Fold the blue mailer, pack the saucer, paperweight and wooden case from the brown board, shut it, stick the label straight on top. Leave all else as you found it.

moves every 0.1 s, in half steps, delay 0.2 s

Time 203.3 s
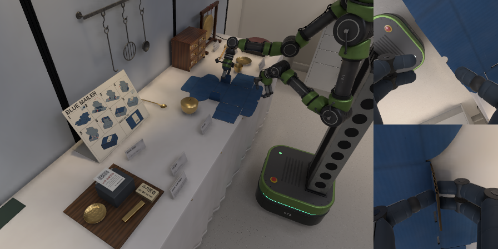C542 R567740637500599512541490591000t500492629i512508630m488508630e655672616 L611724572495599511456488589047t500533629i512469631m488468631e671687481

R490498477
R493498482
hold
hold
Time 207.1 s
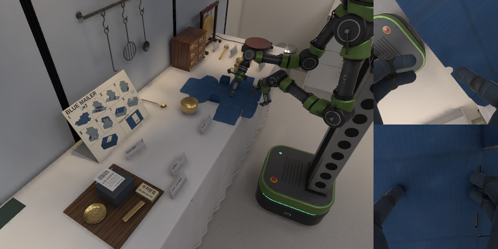C542 R580745609483598509539498592092t500446645i512554647m488555646e680685602 L611740569495599511455488588047t500533629i512469631m488468631e674686479

Rm500499502
hold
Rm500498502
Rt500498500m500498502
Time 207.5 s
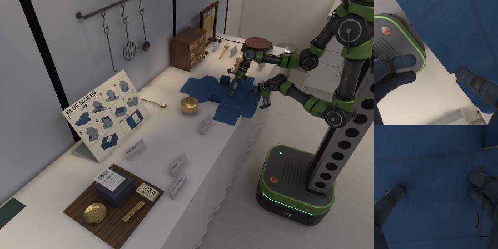C542 R580745609483598509539498592092t500446645i512554647m488555645e680685602 L611743569494599511454488588047t500533629i512469631m488468631e674686478

hold
Rm500497502 L496500502
L495500504
Rt500497501m500497503
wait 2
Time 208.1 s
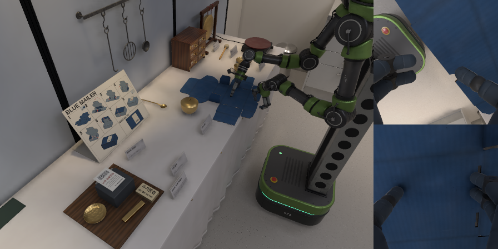C542 R580745609483598509539498592092t500446645i512554647m488555646e679685602 L611743569494599511454488588047t500533629i512469631m488468631e674686479

Rt500497500m500497502
hold
Rm500497501
L496508502
L496520502
R502526501t500496499 L493532502
L493538502
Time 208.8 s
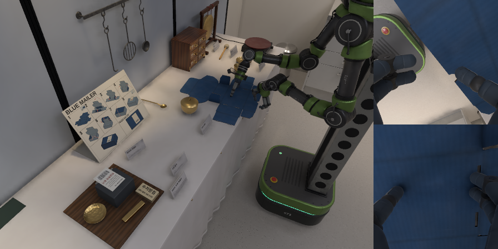C542 R580745609484598510539498592092t500445646i512554647m488555647e679685602 L611743569494599511454488588047t500533629i512469631m488468631e673686479

Rm500497501 L493534502
hold
L493510502
L488502506
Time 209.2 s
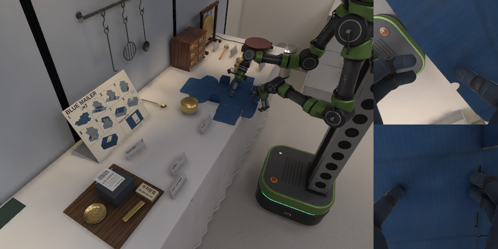C542 R580745609484598510539497592092t500445645i512554647m488554647e679685602 L610748569495599511454488588047t500533629i512469631m488468631e673686480

Rt500497501 L481502508
L477500510
L478500508
Rm500496502 L485500506
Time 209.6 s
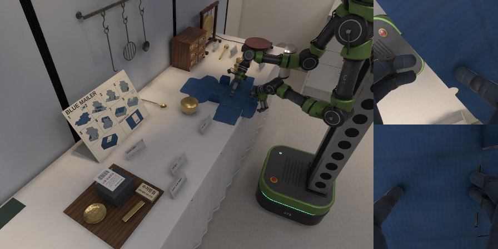C542 R580745609484598510539498592092t500445645i512554647m488555646e679685602 L608749570495599511454488588047t500533629i512469631m488468631e672687482

L490494503
L493484502
L493470502500502503500i500504499
L490458503504502505500i500505499
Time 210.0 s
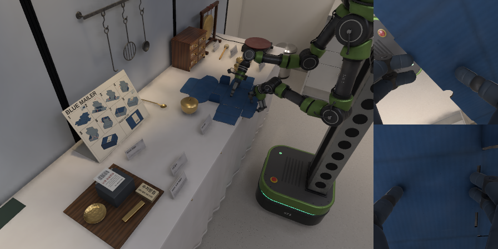C542 R580745609483598509539498592092t500445646i512554647m488554646e679685602 L607749571495599511454488588049t500533629i512465631m488468631e671687483

L486452505507502511500
L482450507513500515500i500506498
Rt500497499 L478452508520500523500i500507498
L476456512524502528500i500508497
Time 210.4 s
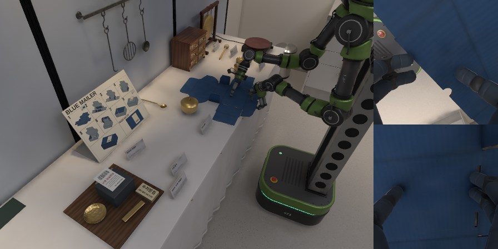C542 R580745609483598510539498592092t500445646i512554647m488554647e679685602 L606742571491599513455484588049t500533629i512465632m488468631e673687481

L474460510527502534500
L472462514527504536500i500509497
Rt500497500 L470468512529504538500i500510497
L471474515531506539500i500510497
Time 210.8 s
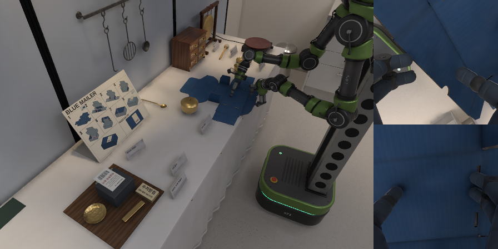C542 R579745609484598510540497592092t500444645i512554647m488554646e679685602 L603736572479595524458469585050t500533629i512464631m488468631e676686477

L465480516530504536500i500510498
L461486518524504531500
L453490519518502522500i500507500
L446500527513500510500
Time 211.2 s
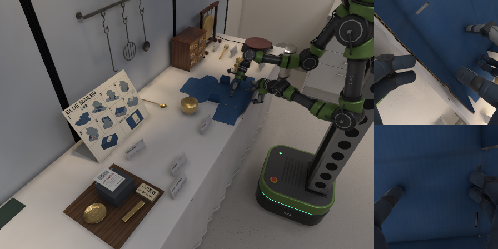C542 R579745609484598510540497592092t500445645i512554647m488554647e679685602 L598731574461583539469448579047t500533629i512469629m488468631e680684473

L440510532508500499500i500503501
Rt500497501 L437520535503502490500i500500502
L439526533501502486500i500498502
L445530528499502484500i500497503
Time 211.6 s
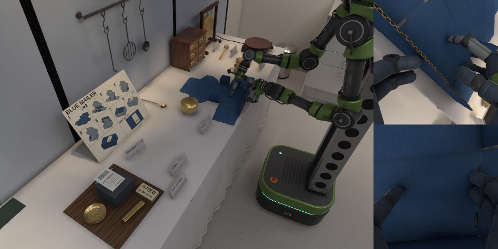C542 R579745609483598510540497592092t500444645i512554647m488554647e679685602 L589731578455576547473439574044t500533629i512475628m488468631e677686480

L458528521498502486500i500496503
L475520513i500495503
L490508503499502494500i500494503
L508498493498504493500i500494503
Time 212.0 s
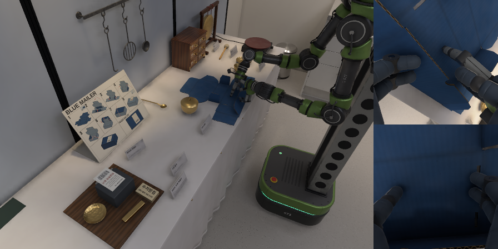C542 R580745609483598510540498592092t500444646i512554647m488554647e680685602 L582734582461579547470441575045t500533629i512474629m488468631e672687486

Rt500498499 L523490477494508488500i500492503
Rt500499500i500499500m500497501 L543484457491514483500
Rt500504500i500496500m500495500 L553488438489516481500i500494501
Rt500507501i500495501 L554498423493518487500i500496501
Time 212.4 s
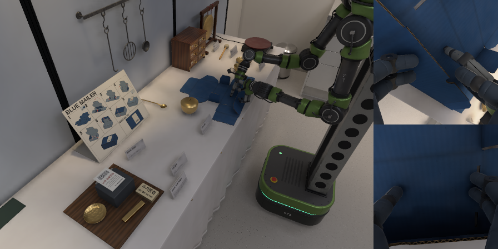C542 R580745609483598510540498592092t500444646i512554647m488554647e679685602 L582734581465581546469443576047t500533629i512470631m488468631e671688487

Rt500505501i500497501m500495501 L541516418496514492500
Rt500503500i500501500m500496501 L520534419497504490500i500499500
L498542430497494488500i500503499
Rt500501500m500497501 L486542446497488488500
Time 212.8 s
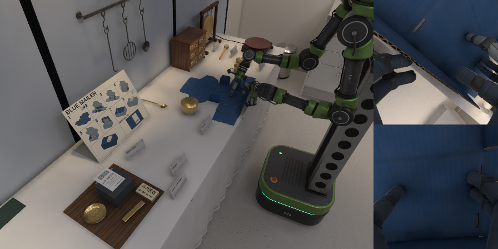C542 R579745608483598509540498592090t500446645i512550647m488556645e680685602 L591734570477586545472449581049t500533629i512464632m488468631e680686483

Ri500502500 L485534463497490490500i500503499
L490522480i500502499
Rt500500501
Rm500498502 L498504499498498499500
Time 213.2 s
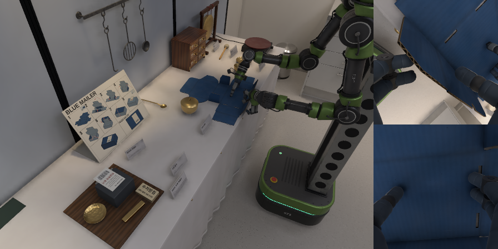C542 R579745608483598509540498592091t500446645i512552647m488556645e680685602 L591740559480588544465452581048t500533629i512467631m488468631e684685485

hold
hold
hold
L481498505500510500500
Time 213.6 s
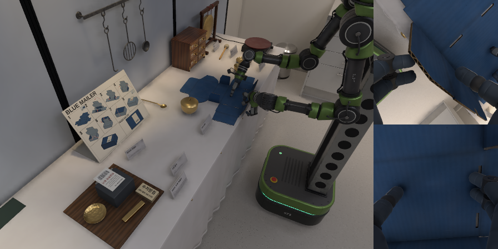C542 R579745609483598509540498592091t500445645i512553647m488555645e680685602 L590741558481588543463453580048t500533629i512468631m488468631e684685485

L464494510502520501500
L444488520504536501500
L437486529506548502500
L442486536509560502500
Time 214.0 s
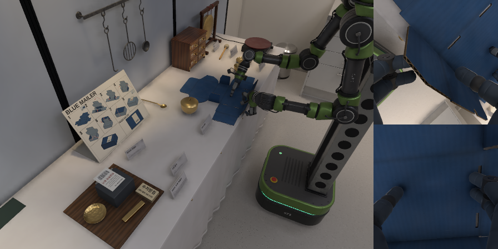C542 R579745609483598509540498592091t500445645i512553647m488555645e680685602 L588741559482588544467453582048t500533629i512468631m488468631e682686487

L453488544512568501500
L466488554516572499500i500501500
L478490564520572497500
L497492576524566496500
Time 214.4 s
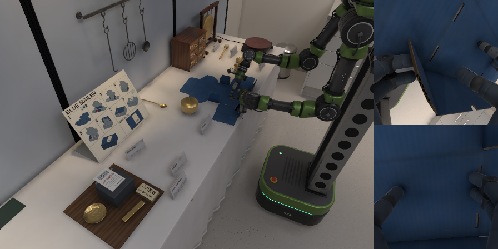C542 R579745609483598509540498592091t500445645i512553647m488555645e680685602 L579739564496586551494449586048t500533629i512467631m488468631e664689495

L517496579523558493500i500502500
L542502573519538492500i500501500
L560510557515520494500
L565516537m500502500
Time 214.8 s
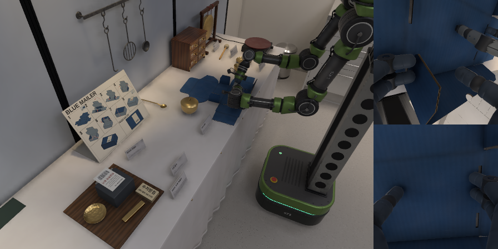C542 R579745608483598509540498592091t500446645i512553647m488556645e680685602 L579738577521578559527437573048t500533629i512468631m488467630e640686503

L554514519
L520504503
L489492491497500500500
L459476481496500502500
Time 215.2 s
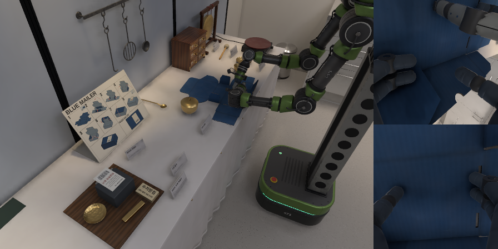C542 R579745609483598509540498592091t500446645i512553647m488556645e680685602 L588739583526575561529433569047t500533629i512469631m488468630e644687503

L444460477495500504500
L455440480491500508500
L470422487489500514500
L489414489488498519500m500499500
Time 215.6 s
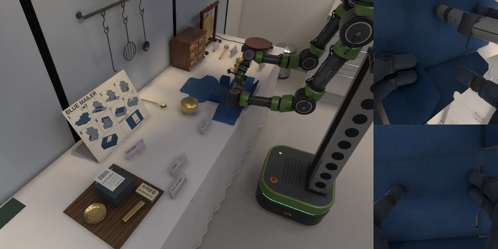C542 R579745609483598509540498592091t500446645i512553647m488556645e680685602 L583735580525576560530435570047t500533629i512469631m488469630e641686504

L494420485487498520500
L486444469478498518500
L472472451466500514500
L456498426453498512500
